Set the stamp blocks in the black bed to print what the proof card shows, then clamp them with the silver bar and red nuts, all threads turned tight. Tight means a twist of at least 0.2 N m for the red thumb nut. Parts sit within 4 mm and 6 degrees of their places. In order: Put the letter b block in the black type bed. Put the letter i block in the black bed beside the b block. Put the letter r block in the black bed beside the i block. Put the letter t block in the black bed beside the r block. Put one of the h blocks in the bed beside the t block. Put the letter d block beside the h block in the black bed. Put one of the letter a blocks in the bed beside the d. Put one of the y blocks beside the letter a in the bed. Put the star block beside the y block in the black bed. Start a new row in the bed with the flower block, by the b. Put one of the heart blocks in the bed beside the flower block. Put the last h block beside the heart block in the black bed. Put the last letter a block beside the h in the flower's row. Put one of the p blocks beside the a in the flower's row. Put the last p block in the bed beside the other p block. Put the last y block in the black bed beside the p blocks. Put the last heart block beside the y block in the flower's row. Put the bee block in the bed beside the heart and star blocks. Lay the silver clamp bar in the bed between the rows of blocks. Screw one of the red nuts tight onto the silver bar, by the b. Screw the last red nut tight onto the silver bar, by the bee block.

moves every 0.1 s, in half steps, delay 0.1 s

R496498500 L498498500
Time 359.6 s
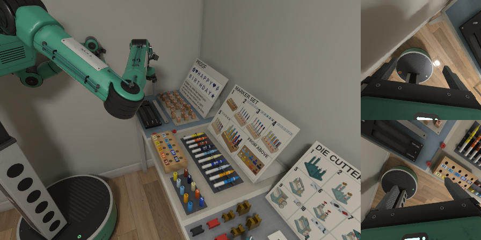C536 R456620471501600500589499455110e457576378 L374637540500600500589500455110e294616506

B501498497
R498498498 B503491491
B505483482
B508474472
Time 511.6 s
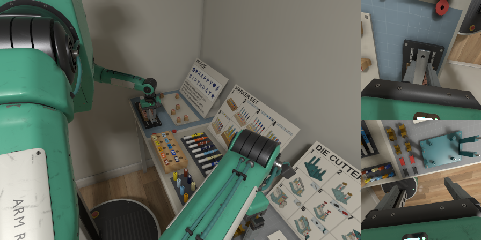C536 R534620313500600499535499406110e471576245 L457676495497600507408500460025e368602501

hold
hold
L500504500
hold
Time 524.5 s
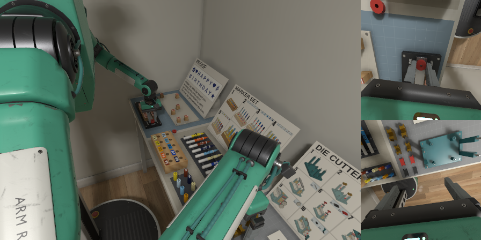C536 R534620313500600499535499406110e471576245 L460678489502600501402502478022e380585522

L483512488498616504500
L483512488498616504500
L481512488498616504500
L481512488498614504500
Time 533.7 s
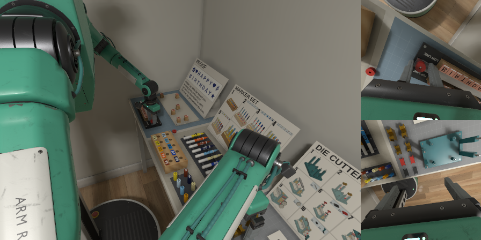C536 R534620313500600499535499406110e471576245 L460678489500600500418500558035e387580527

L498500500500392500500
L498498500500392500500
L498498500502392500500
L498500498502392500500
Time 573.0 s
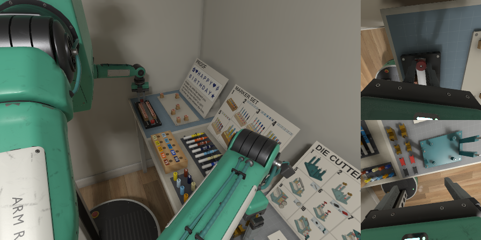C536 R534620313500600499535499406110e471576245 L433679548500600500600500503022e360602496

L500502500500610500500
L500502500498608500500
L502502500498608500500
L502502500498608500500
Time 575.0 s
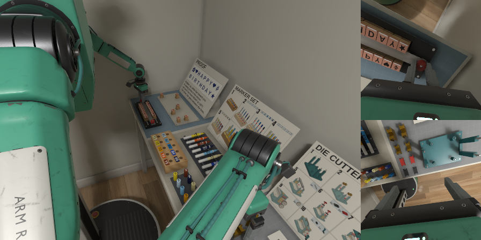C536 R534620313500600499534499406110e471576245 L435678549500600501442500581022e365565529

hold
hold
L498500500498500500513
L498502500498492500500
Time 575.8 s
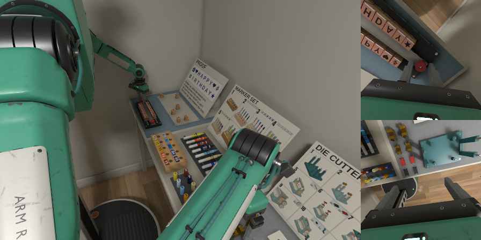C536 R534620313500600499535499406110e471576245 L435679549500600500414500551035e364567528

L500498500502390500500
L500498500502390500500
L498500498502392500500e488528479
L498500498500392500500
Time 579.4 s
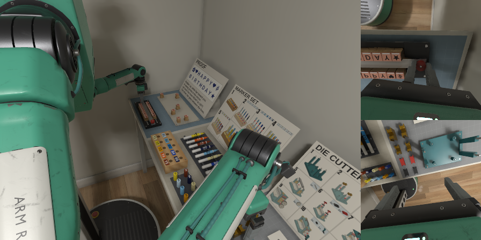C536 R534620313500600499535499406110e471576245 L433679548500600500486500599022e378619473

L500500498498610500500
L500500498498608500500
L500500498498608500500e459458557
L500500498498608500500
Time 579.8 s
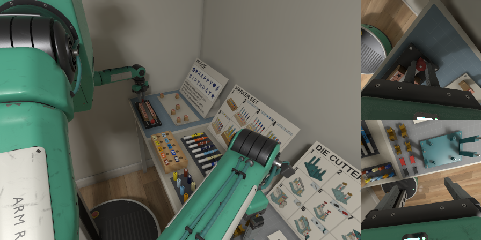C536 R534620313500600499535499406110e471576245 L433679548500600500572500569022e364609488

L500502498498608500500
L500502498498608500500
L500502498500608500500
L500502498500610500500
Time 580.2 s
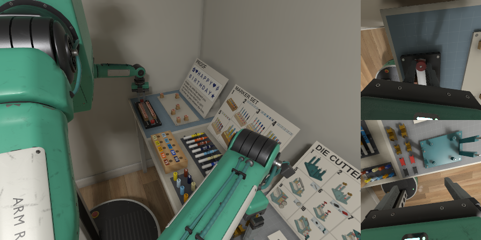C536 R534620313500600499535499406110e472576245 L433679548500600500600500492022e358599500

L500502498498608500500
L500502498498608500500
L502502498498608500500
L502502498498610500500
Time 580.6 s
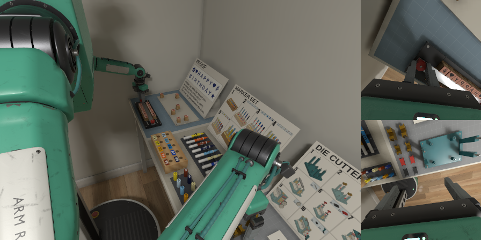C536 R534620313500600499535499406110e471576245 L433679549500600500569500428022e357591507

L502502498498608498500
L502502498498608498500
L502502498498608498500
L502502498498610498500
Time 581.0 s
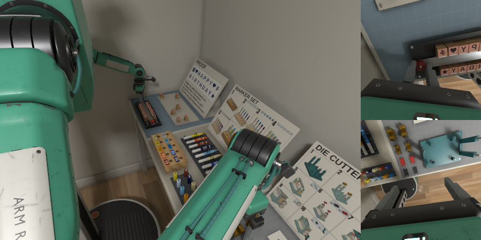C536 R534620313500600499535499406110e471576245 L434679549500600501482501402022e358579518

L502502498498608500500
L502502498498610500500
L502502498496608498500
L502502498496608498500
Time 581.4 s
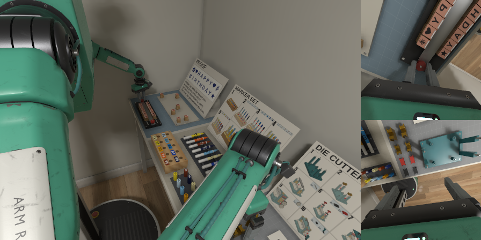C536 R534620313500600499535499406110e471576245 L434679549500600500415500447022e361572524

L502500498498610498500
L502500498498610498500
L500500498498610498500
L500500500498608498500
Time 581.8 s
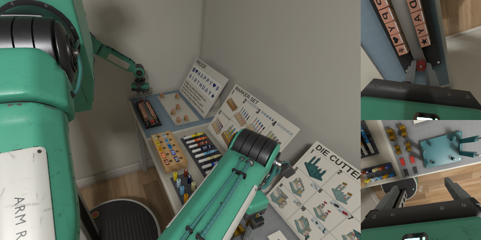C536 R534620313500600499535499406110e471576245 L434679549500600500402500518022e363569527

L500500500498608498500
L500500500498602498500
L500500500498564498500
hold
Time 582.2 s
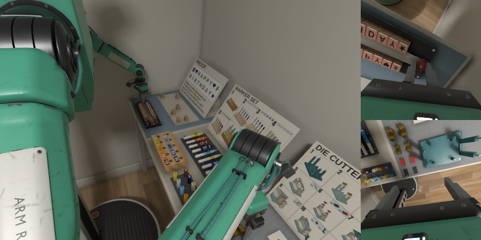C536 R534620313500600499535499406110e471576245 L435679549500600500441500581022e365565529

hold
hold
L498500500500502500513
hold
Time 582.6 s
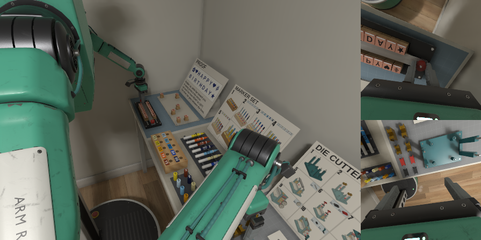C536 R534620313500600499535499406110e471576245 L435679549500600500444500583024e365565529

hold
hold
L500498500500476500500
L500498498502434500500
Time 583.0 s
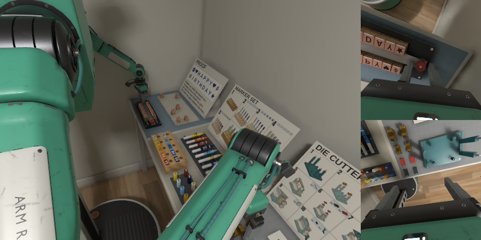C536 R534620313500600499535499406110e471576245 L435679549500600500443500582035e365565529

L498498498502408500500e489518487
L498498498502400500500
L498500500502398500500
L500500498500398500500
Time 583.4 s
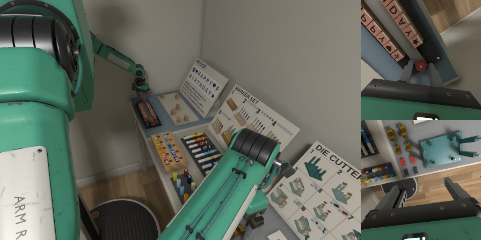C536 R534620313500600499535499406110e471576245 L435679549501600500401501516035e362569527

L498498498500398502500
L498498498502398502500
L498498498502422502500
L498498500500464500500
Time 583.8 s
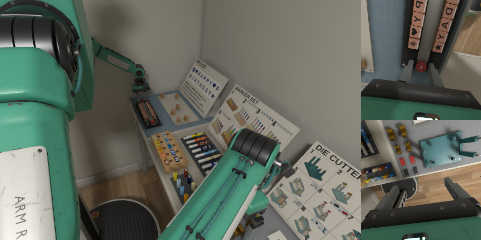C536 R534620313500600499535499406110e471576245 L434679549500600500415500448035e361572524

L500500500500492500465
hold
hold
hold
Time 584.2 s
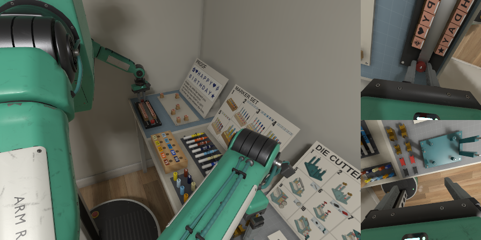C536 R534620313500600499535499406110e471576245 L434679549500600500417500444022e361573524

L500498500500522498500
L500498500500558498500
L500496500500586498500
L500496500500594498500
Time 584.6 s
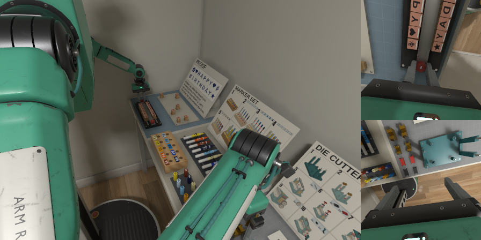C536 R534620313500600499535499406110e471576245 L434679549500600500405500470023e361571525

L500496502500596500500
L500496500498596500500
L500496500498574498500
L500498500500534498500
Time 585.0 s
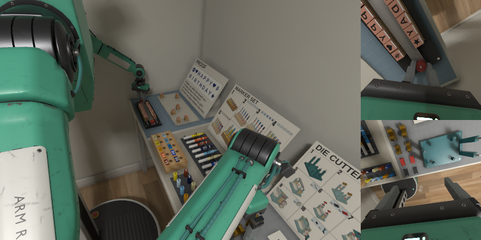C536 R534620313500600499535499406110e471576245 L435679549500600500410500543023e364567528

L498498498
L498498498500502500500
hold
hold
L498498498500530500500
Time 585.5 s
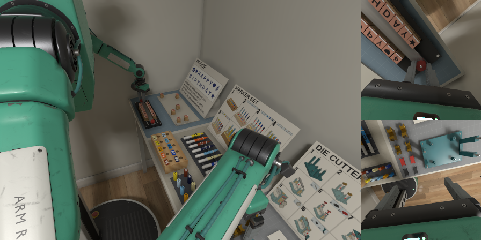C536 R534620313500600499535499406110e471576245 L435679549500600500411500546022e364567528

L498496498500554500500
L498496500500540500500
hold
L498498500500504500500
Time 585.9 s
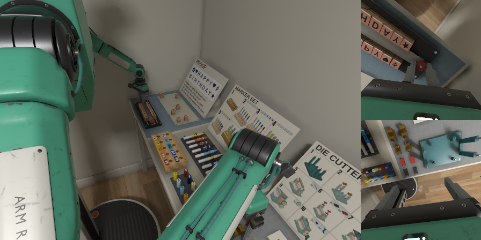C536 R534620313500600499535499406110e471576245 L435679549500600500425500567024e365566529

hold
hold
L498498500500502500511
hold
hold
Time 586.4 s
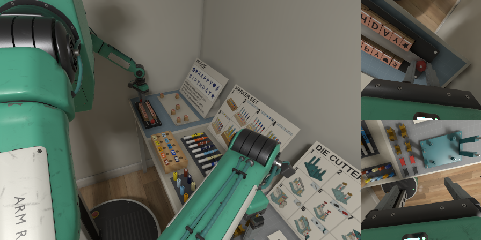C536 R534620313500600499535499406110e471576245 L435679549500600500426500567032e365566529

L498498498
L498494498
L498478498
L502462498500500500515
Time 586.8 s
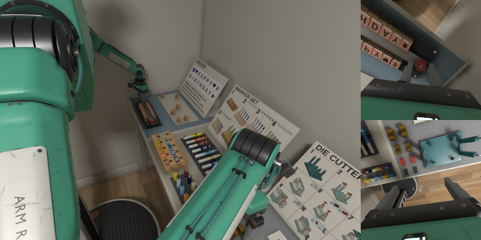C536 R534620313500600499535499406110e471576245 L435678549500600500426500568035e365565529

L512456499
L530454501
L556438503
L578422505
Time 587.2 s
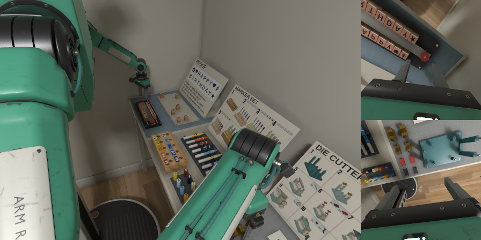C536 R534620313500600499535499406110e471576245 L440668549500600500426500568050e365560531

L588416506
L588420506
L586428506
L582436503
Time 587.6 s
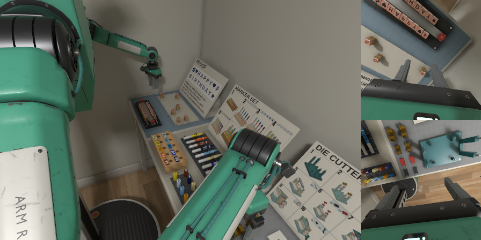C536 R534620313500600499535499406110e471576245 L461649551500600499426500567050e375564533

L564452504
L542470502
L518486500
hold
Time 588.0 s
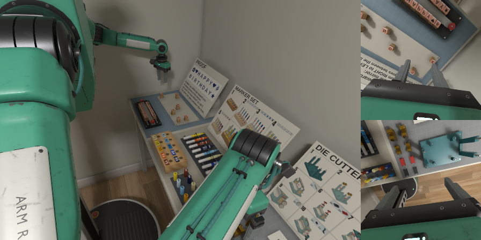C536 R534620313500600499535499406110e471576245 L472641552500600499426500567050e382567533

hold
hold
hold
hold
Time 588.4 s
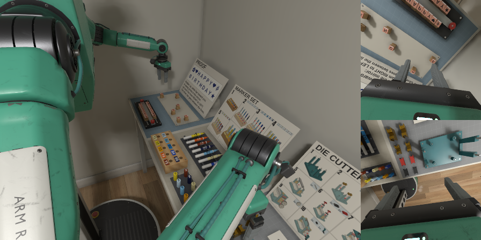C536 R534620313500600499535499406110e471576245 L472641552500600499426500567050e382567533

hold
hold
hold
hold
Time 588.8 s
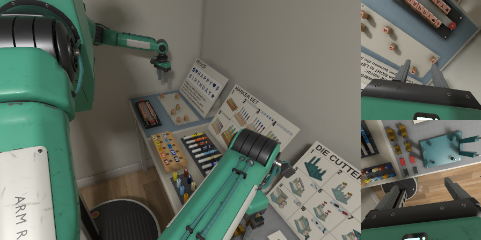C536 R534620313500600499535499406110e471576245 L472641552500600499426500567050e382567533

hold
hold
hold
hold
